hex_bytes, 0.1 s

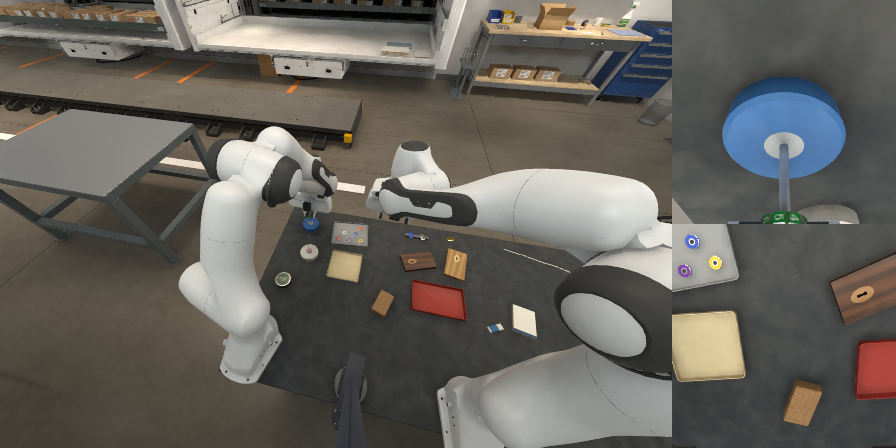R 200 613 534, 0 100 0, 96 0 -28, 80. L -124 828 742, -8 95 -30, 96 0 -27, 21. Camera 908, 0 77 64, 100 0 0

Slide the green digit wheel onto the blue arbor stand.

8008008008008008000008087FE80480E80082EFFF
